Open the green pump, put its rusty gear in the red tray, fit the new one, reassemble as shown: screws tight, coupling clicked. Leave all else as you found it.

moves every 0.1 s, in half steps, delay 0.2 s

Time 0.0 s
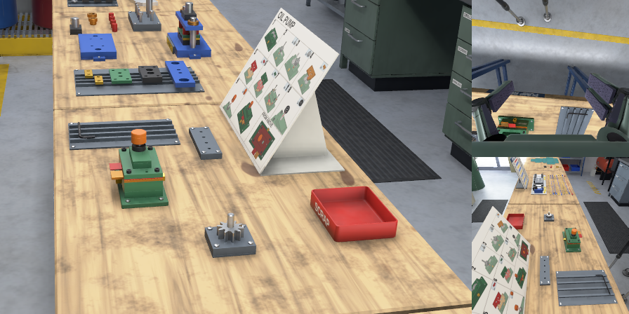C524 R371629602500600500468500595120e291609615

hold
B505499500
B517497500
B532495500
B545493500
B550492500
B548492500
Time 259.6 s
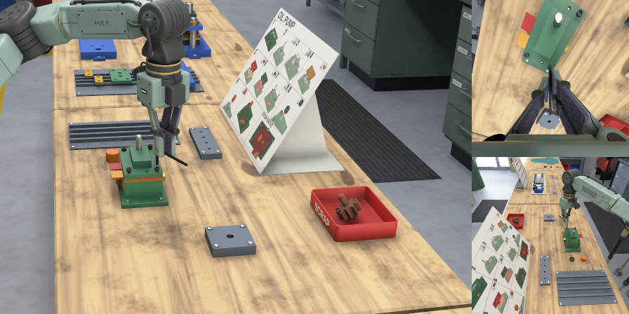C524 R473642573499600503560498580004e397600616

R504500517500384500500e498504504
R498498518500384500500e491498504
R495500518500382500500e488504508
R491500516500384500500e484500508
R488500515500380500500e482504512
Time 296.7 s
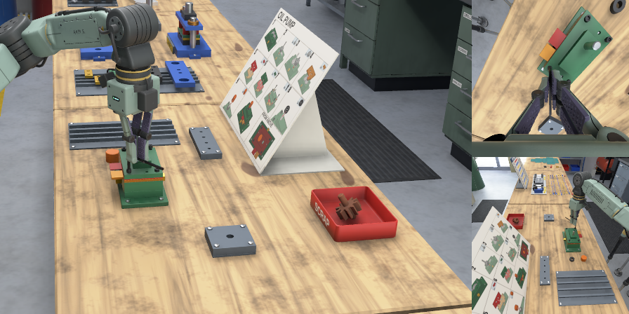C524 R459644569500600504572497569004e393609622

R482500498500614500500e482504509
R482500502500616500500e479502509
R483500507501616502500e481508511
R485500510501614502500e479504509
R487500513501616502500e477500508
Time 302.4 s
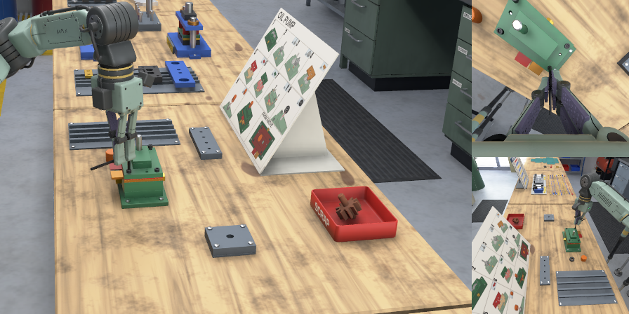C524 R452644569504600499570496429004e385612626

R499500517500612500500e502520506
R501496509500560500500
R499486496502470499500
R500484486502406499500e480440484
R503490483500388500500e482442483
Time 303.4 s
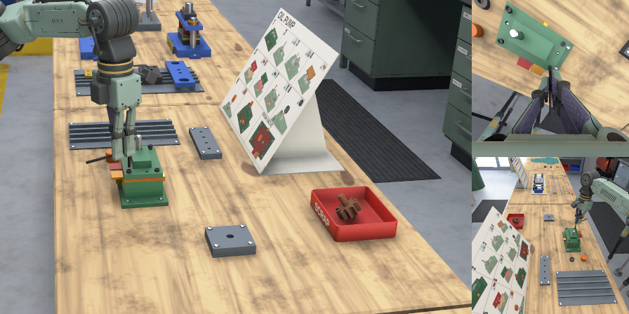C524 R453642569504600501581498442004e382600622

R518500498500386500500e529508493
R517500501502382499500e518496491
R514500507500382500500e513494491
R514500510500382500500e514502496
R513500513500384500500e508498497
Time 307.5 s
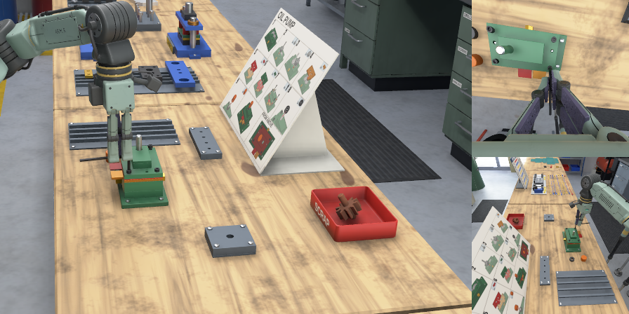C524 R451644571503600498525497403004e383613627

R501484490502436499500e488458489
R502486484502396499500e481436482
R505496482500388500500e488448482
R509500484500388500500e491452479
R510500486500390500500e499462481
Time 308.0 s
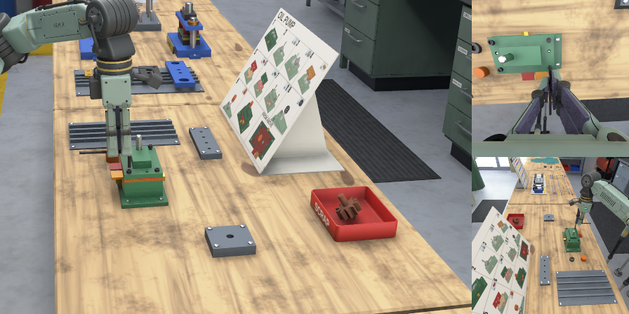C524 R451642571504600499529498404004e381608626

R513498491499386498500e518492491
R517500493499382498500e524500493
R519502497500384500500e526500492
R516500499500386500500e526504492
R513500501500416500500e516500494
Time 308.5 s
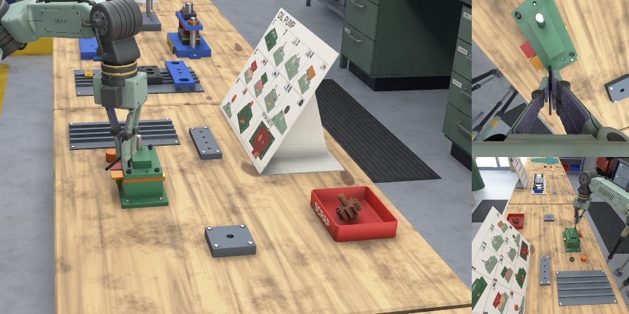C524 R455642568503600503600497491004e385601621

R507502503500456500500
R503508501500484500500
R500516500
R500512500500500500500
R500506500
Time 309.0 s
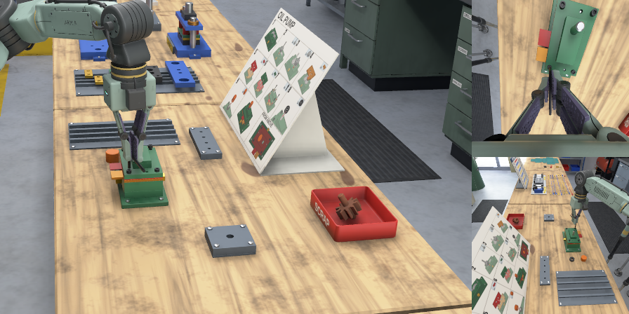C524 R458643568501600504591497542004e387600621

hold
hold
R494500499500538500500
R489500498501574497500e503534515
R487500499499578498500e501536516
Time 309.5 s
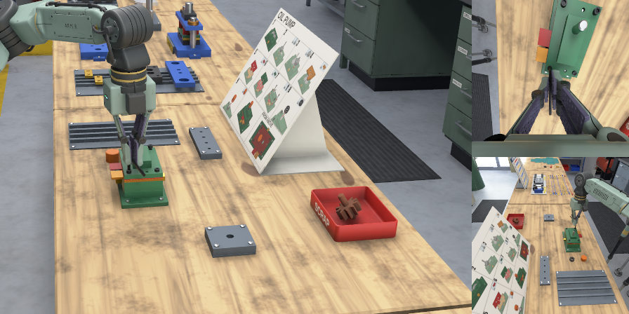C524 R457644568501600504592497539004e387601621

R489498502500570500500e504536514
R489500502501566502500e507532510
R491500504500564500500e494512506
R492500506500564500500e486500504
R492500506500564500500e492506506
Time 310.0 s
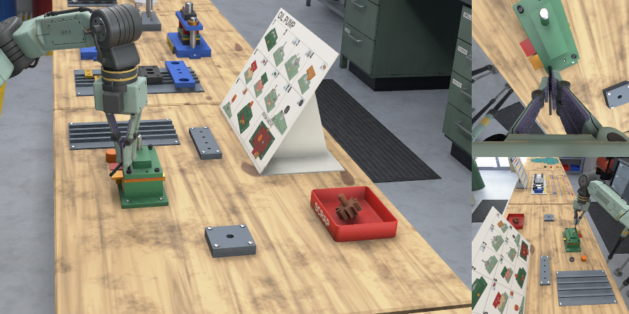C524 R454644568504600501594496466004e387611625

R493500507501566502500e486498504
R493500507503568501500e489502505
R494500509502566499500e489504505
R495500511500564500500e488500503
R496500508500550500500e492502503
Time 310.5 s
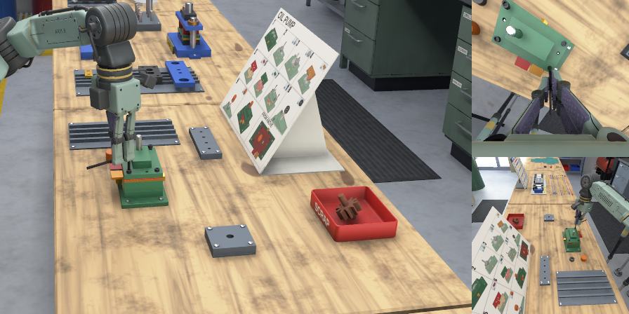C524 R452644570505600499559496419004e384611626

R499500506500534500500
R499500506502528499500
R499500506502526499500e500502500
R499500506500526500500e492488498
R499500506500524500500e491486497
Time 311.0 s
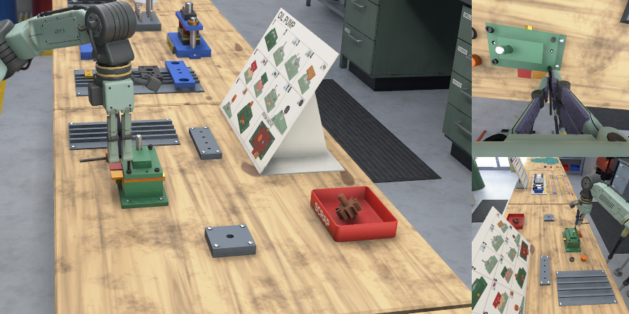C524 R451644571504600498534496406004e383613627

R499500503502518499500
hold
hold
R500500500500492500500
R502500499500476500500e494482494
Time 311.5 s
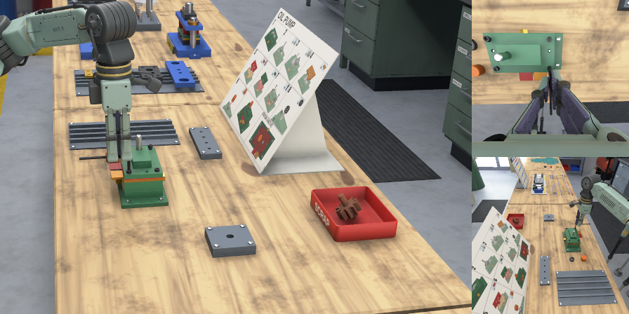C524 R451644571504600497522496403004e381611627

R502492496500464500500
R503482493500456500500
R504470495500456500500e494460484
R504466495498456501500e492456481
R509470499497432502500e502472484
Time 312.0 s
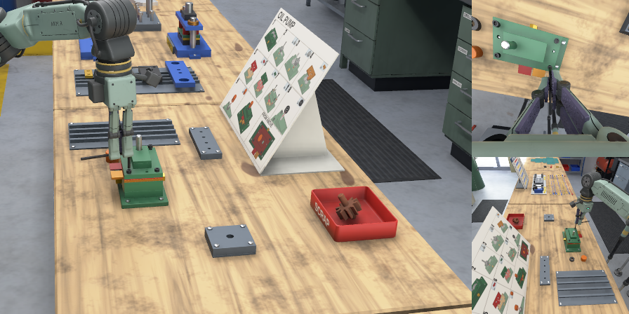C524 R452641570504600499552497415004e380604624

R514476503495404503500e516494492
R519480511495392503500e513490491
R522482519495388503500e510492493
R522484526497390502500e511498495
R524486532498388504500e506494494
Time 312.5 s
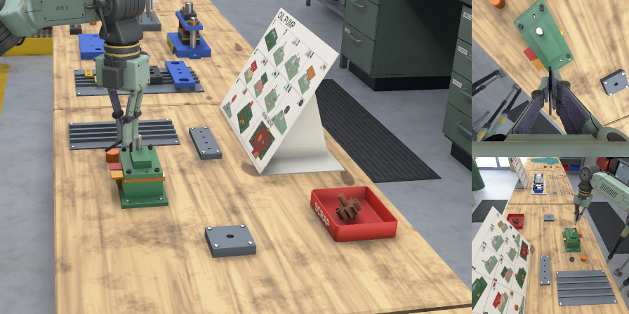C524 R456634572503600498599497484004e382599622

R524490537498392504500e503492493
R523492542498390504500e499492496
R521494546498392504500e501502502
R518496548498388504500e497498499
R514500550498388504500e497504502
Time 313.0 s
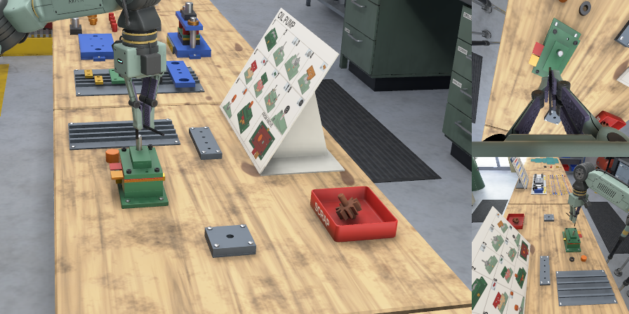C524 R461631582502600497571501570004e383598620

R512502550499388503500e494500502
R510506551501388504500e492498503
R504508550499390506500e492500503
R501510548499390506500e487498502
R499512542501390504500e487506506
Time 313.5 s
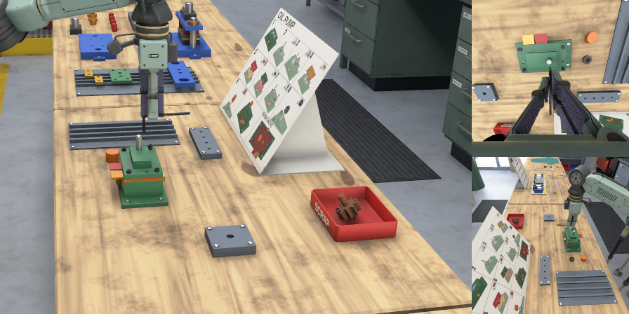C524 R465632596500600497473503596004e382598621

R496514534501390504500e487504506
R492518527501388504500e487508509
R489518519502390506500e484502506
R488520511502392506500e487508509
R488518503501408504500e487504506
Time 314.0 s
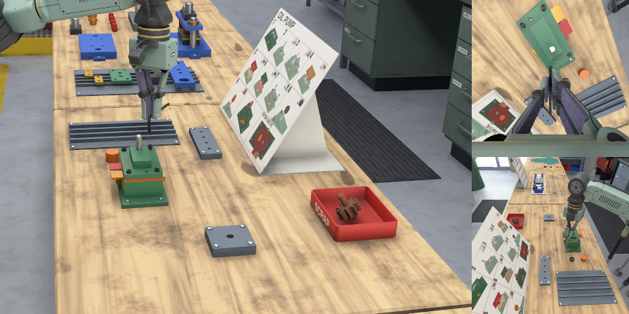C524 R463637606499600496401499514004e378599623

R490520499501424504500e489506505
R494516499501458502500e498516508
R499514498500486500500e502522511
R500516500500498500500e501518509
R500516500
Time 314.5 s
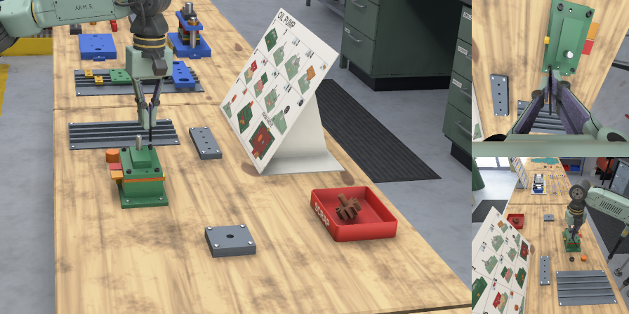C524 R461641606498600496408497460004e376603625

R500512500
hold
hold
R508502502500548500500
R516500502500598500500e534528504
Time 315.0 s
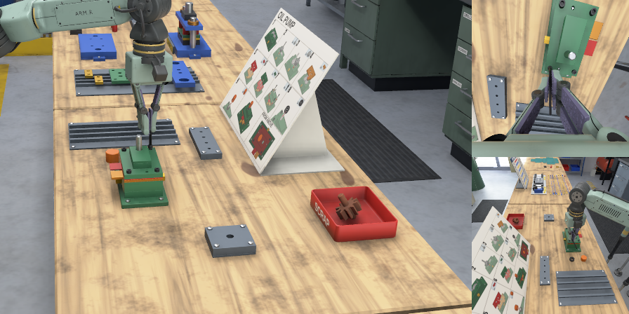C524 R461643606498600496408497460004e376604626

R519500499500614500500e537528502
R517502496500616500500e533526499
R516502492500618500500e520502494
R514500488500614500500e516498494
R510500486500614500500e512500497
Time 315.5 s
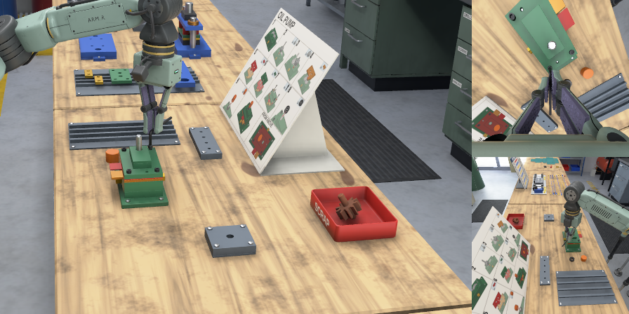C524 R465643606495600499418496558004e384610626

R509502484499618498500e507496496
R503502483499616498500e504504499
R501502483500616500500e497498499
R496502483500614500500e496496501
R493500486500614500500e493506504
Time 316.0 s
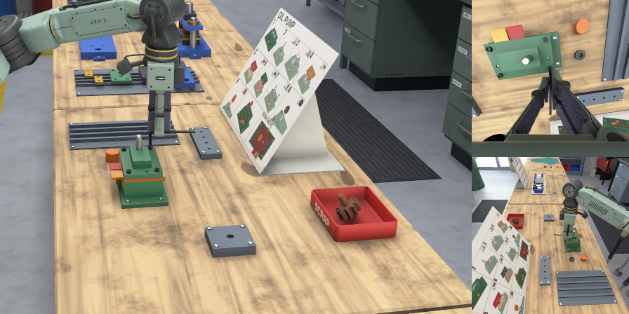C524 R467644601498600504515496599004e386609625

R489502488498618501500e487504506
R486500490498618501500e487510509
R484500491500616500500e481504508
R485498496500600500500e482500505
R497490499500520500500e492482496
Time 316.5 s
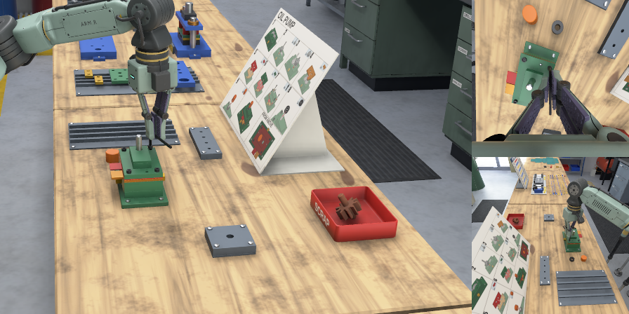C524 R464644598502600504590496543004e384610626

R511484505501432502500e506462484
R516486506501390502500e514466481
R516496509500384500500e512476485
R512500514499382498500e504472485
R508498516500386500500e496466483
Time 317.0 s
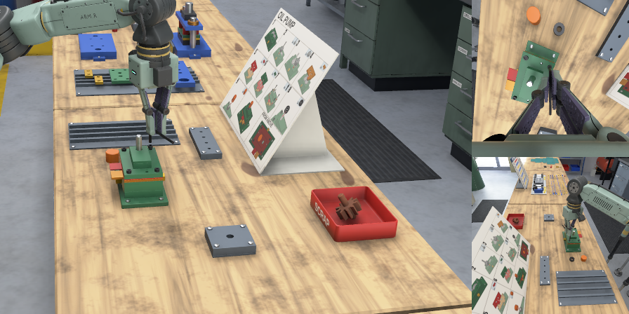C524 R466641599500600504567497575004e383604624

R504500517500384500500e502486492
R502500518502384499500e502498499
R498500518502382499500e497500502
R492500517500382500500e492500503
R490500514500384500500e487506506
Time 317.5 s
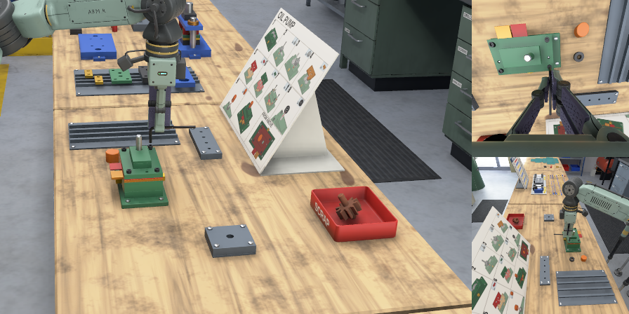C524 R467641604496600502463496593004e383600622

R489500512500382500500e484504506
R484500508500384500500e478502507
R482500505500386500500e477502508
R487500502500410500500
R491504501500436500500e486502504
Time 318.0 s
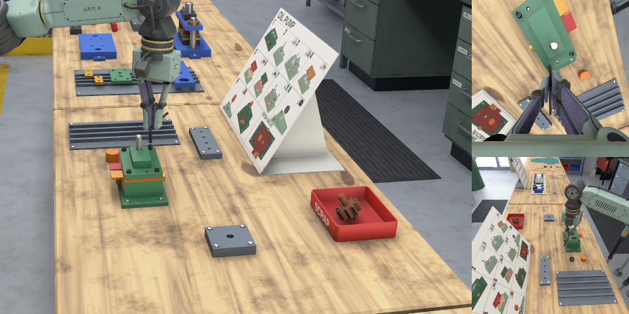C524 R463641606496600498401497510004e379601623

R496510501500468500500e493510507
R498516501
R500512500500498500500
hold
hold
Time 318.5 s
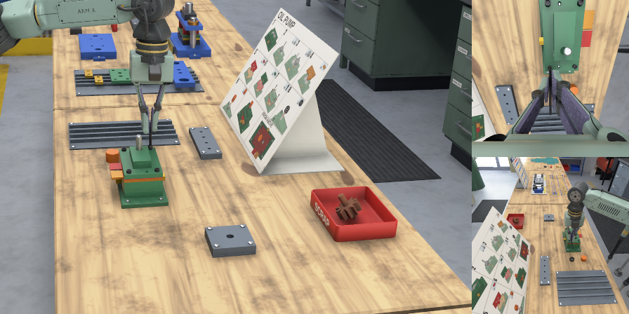C524 R462644606497600496402497480004e377602624

R507500500500546500500
R514500500500592500500e529528504
R517500496500608500500e533526502
R517500493500610500500e530526502
R513500491500608500500e530526502
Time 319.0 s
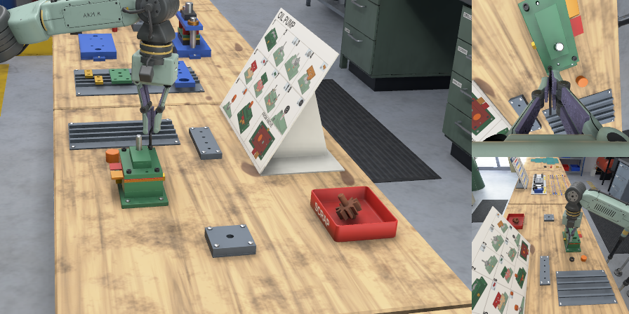C524 R464644606496600498406496534004e382606625

R511500488499608498500e520518501
R507500486499608498500e505496497
R506500484500608500500e505498497
R503500483500610500500e506508501
R499500484500610500500e497496499
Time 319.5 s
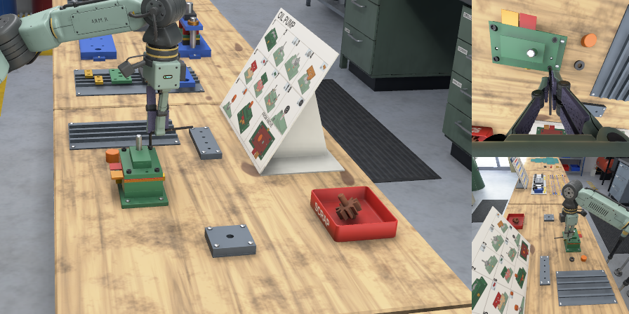C524 R467644603496600502470497595004e386609625

R494500484499610498500e493504504
R493500486500608500500e491502504
R489500488498608501500e488498503
R486500490498608501500e486506507
R486500493500608500500e480500506
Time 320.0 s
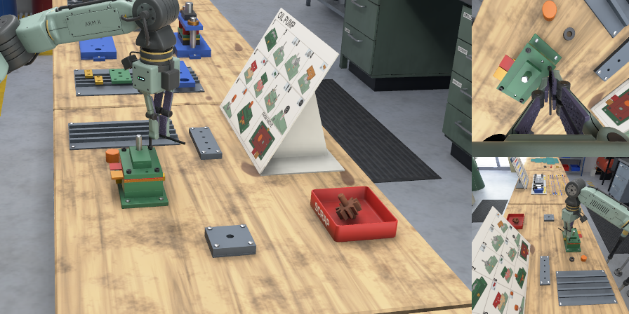C524 R466644599500600505568496574004e385610625

R486498497500596500500e484502506
R498490501500516500500e496490498
R511484502501430502500e506466484
R516488506501392502500e511464481
R516496509500382500500e512474485
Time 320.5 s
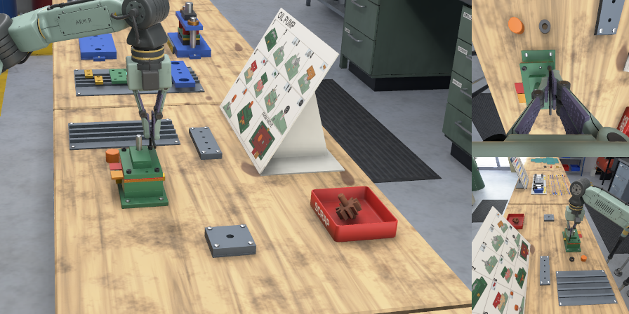C524 R464642598502600504593497538004e382607625

R512500514500384500500e506474487
R508500516500384500500e499468484
R504500517502382499500e498480489
R501498519502382499500e499496498
R498498518499384498500
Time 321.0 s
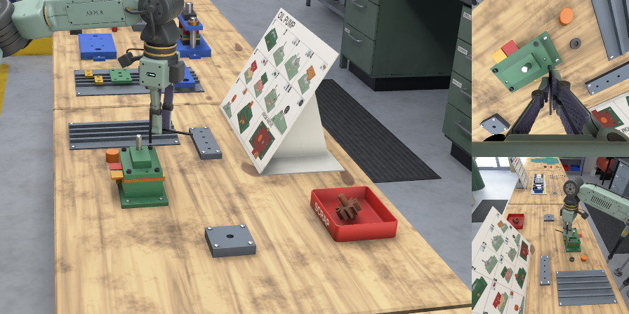C524 R467642602497600504507496600004e383600621

R494500516499382498500e493504504
R490500514500382500500e488502503
R487502513500382500500e486506507
R485500510500380500500e480498506
R483500504500388500500e477496506
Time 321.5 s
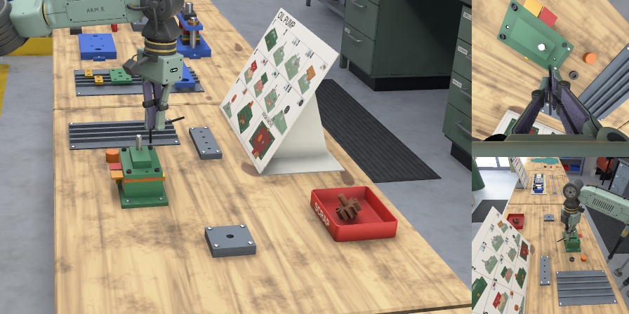C524 R465641606496600499413497550004e381601622

R485500503500412500500e484508508
R491504501498440501500e491514508
R496510501498468501500e494510506
R497516499500488500500e496508505
hold
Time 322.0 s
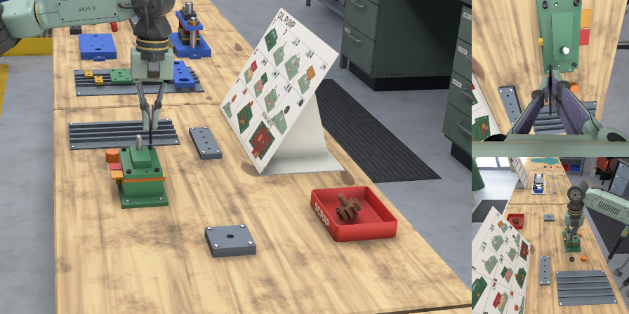C524 R462642606497600496402497482004e377602624

R500504500
hold
hold
R507500500500546500500
R516498499500592500500e532526505
R517500496501608502500e535526503
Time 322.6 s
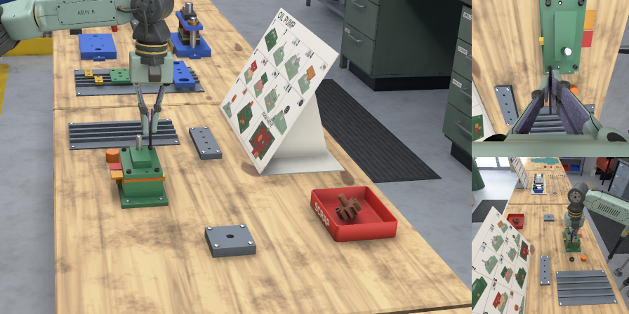C524 R462644606497600497400497493004e378604625

R514500493500610500500e530526502
R513500491499608498500e526526502
R511500488499610498500e518508498
R509500484500610500500e508496494
R506500484500606500500e511504498
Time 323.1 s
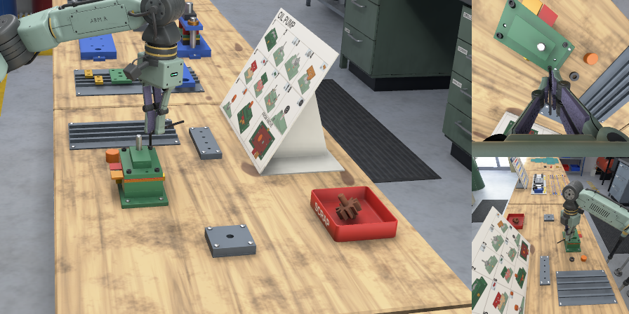C524 R466644605495600501435497576004e385610626

R503500483500610500500e503502501
R499500484497610499500e496496501
R494500484499610498500e498508504
R493500486500608500500e489498502
R489500488500610500500e486500504
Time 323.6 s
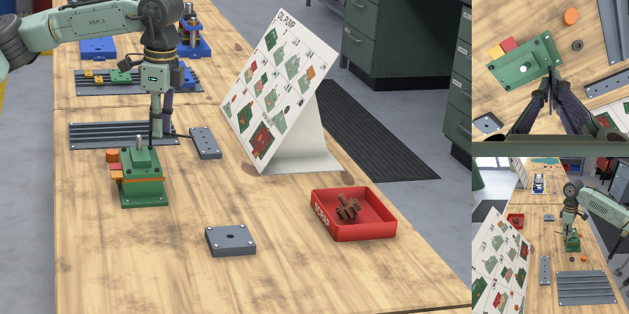C524 R467644600498600504532497595004e386609625

R486500490500610500500e487510509
R486500493498610501500e483504507
R486498497498592501500e484504506
R497492499500514500500e496490498
R511484502501430502500e507466486
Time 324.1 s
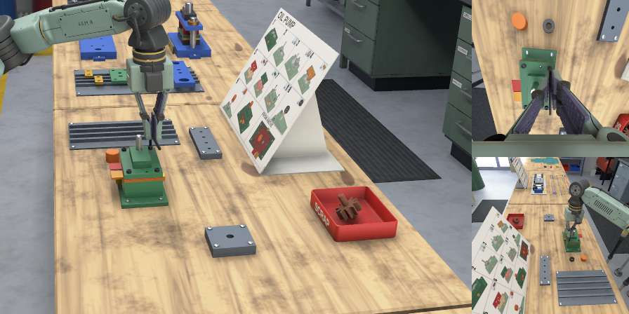C524 R464644598503600503597496522004e382611627

R516486506501392502500e511460481
R514496510500384500500e511472483
R512500514500384500500e506476487
R510500515502384499500e502472484
R507500517502382499500e496472486
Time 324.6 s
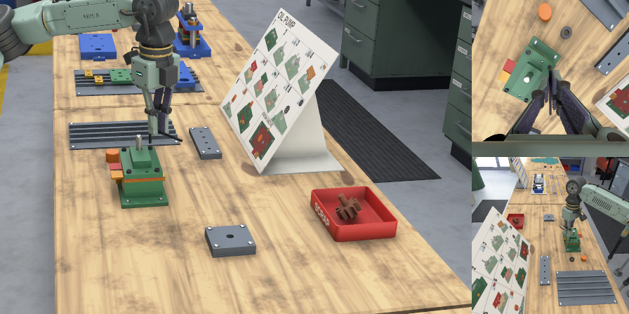C524 R466642599499600504559497581004e383604624

R501500519499384498500e499494498
R496498519499384498500
R492500517500382500500e493504504
R489500512500384500500e489500502
R487500513500382500500e486506507
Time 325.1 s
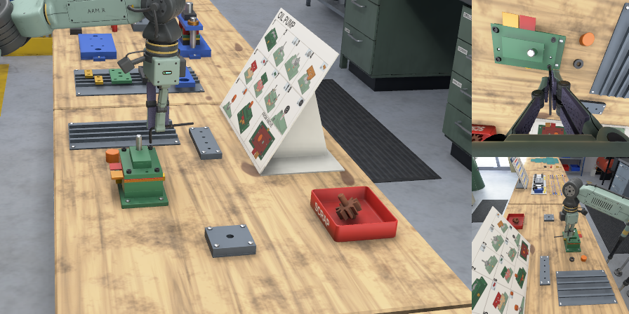C524 R466641605496600501444497583004e382600622

R485500510500384500500e480498506
R484500506500388500500e476494504
R487500502500408500500e482500505
R490504499498436501500e491518511
R494512499498468501500e498520511
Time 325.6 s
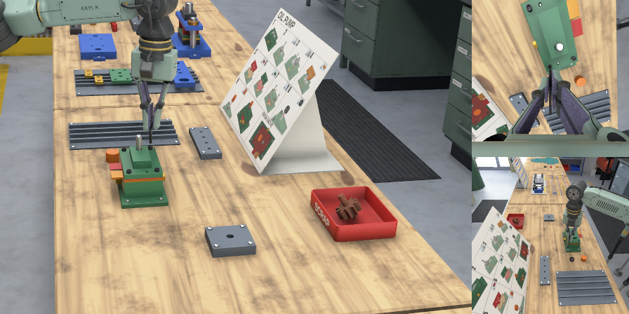C524 R463641607497600497400497501004e378600623

R498516501
R500510500
R500504500
hold
hold
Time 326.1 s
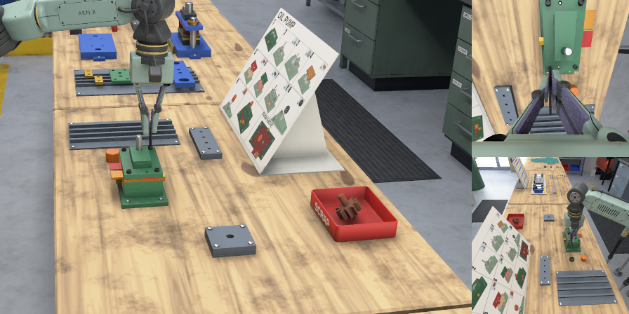C524 R462644606497600496402496480004e377603625

R507500500502546499500
R514498500502592499500e529526504
R517500496500608500500e533528502
R516500494500606500500e530526502
R513500491500608500500e527524501
R511500488499608498500e514500496
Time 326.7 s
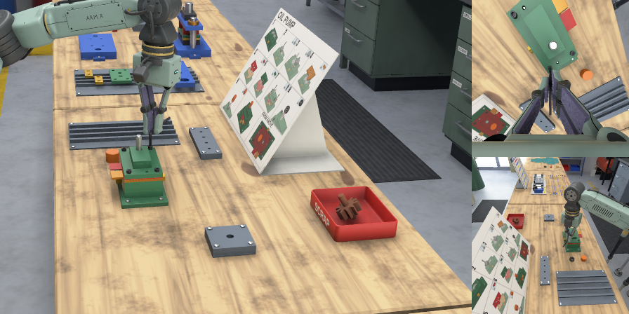C524 R465644606496600499410497544004e382607626

R507500486499606498500e507494496
R506500484500608500500e507508500
R503500483500610500500e503498498
R499500484500606500500e497498499
R494500484499608498500e496506505
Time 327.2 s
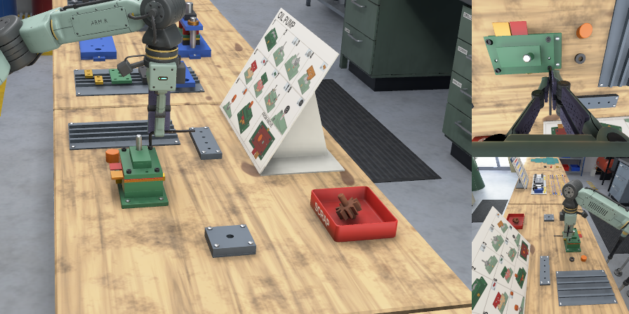C524 R467644602497600504502497600004e386609625

R493500486498610501500e491500504
R489500488498608501500e489504505
R486500490500610500500e484504506
R484500494500610500500e481504508
R486498497500594500500e488510508
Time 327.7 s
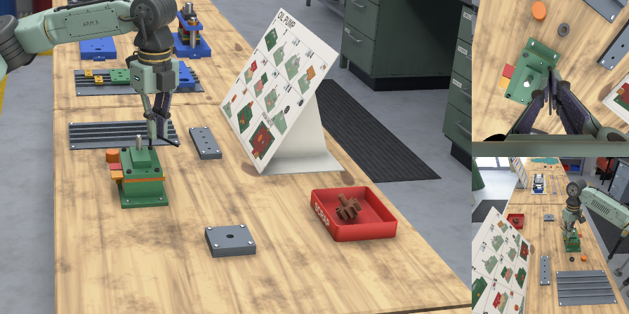C524 R465644598501600504581496559004e384610626

R498492501501512502500e501492497
R511484502501430502500e509466484
R516486506501392502500e507456478
R514494510500384500500e509472484
R512500514499382498500e507480488
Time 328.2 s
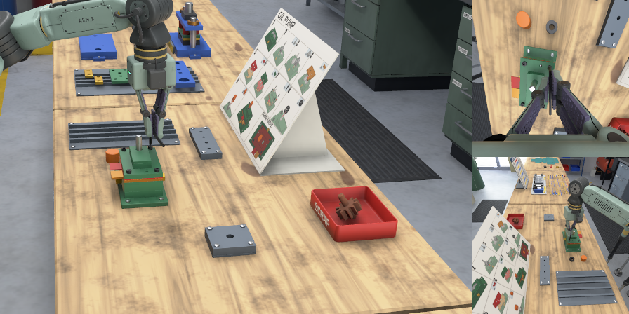C524 R465642598501600504588497547004e382608626

R510500515500384500500e501474487
R504500517500384500500e497468485
R501500516502384499500e497490495
R498500518502384499500
R495500518500382500500e492500503
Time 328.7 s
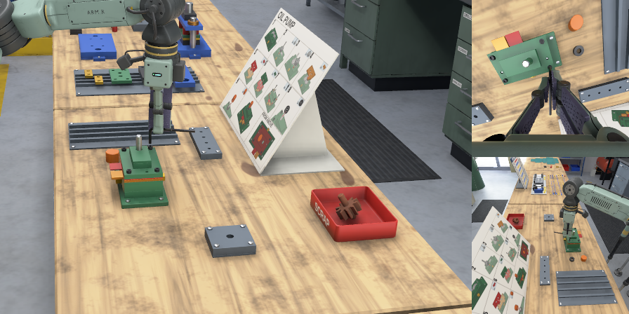C524 R467642602497600503496497600004e383600622

R488498515500382500500e487502506
R486500512500384500500e484506508
R485500510500382500500e478502507
R484500506500386500500e477498506
R487500502500412500500e480502506
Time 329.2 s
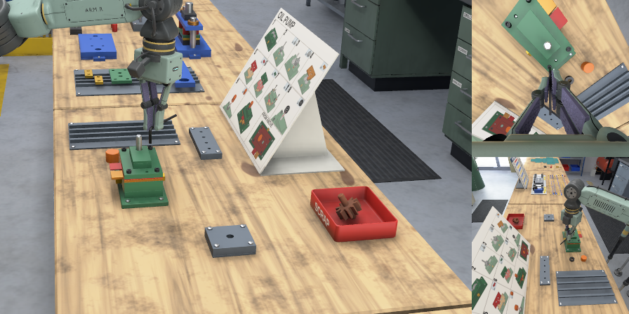C524 R464642606496600498404497529004e380600623

R490504499500438500500e489516509
R496510501500468500500e495520511
R498516501
R500512500500498500500
R500506500
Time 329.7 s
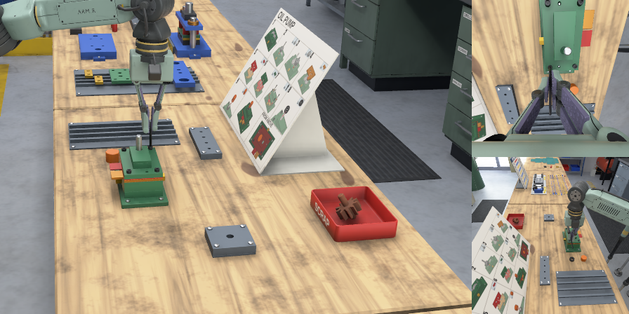C524 R462643606497600496402497480004e377603625

hold
hold
R507500500500546500500
R514500500500592500500e531526503
R517500496500608500500e533526502
R517500493500610500500e534526501
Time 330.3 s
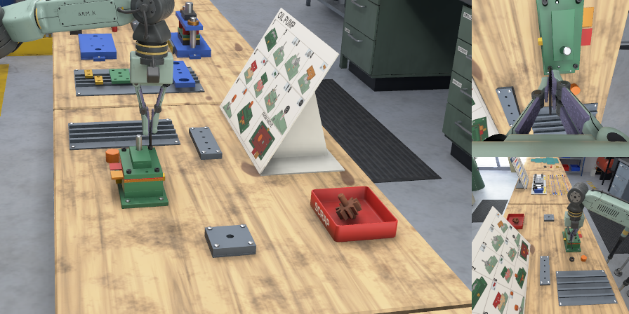C524 R462644606497600497400497494004e378605625

R515500490500610500500e526518499
R511500488500608500500e511496495
R507500486499610498500e508500497
R506500484499610498500e507508500
R502500484500610500500e501496497
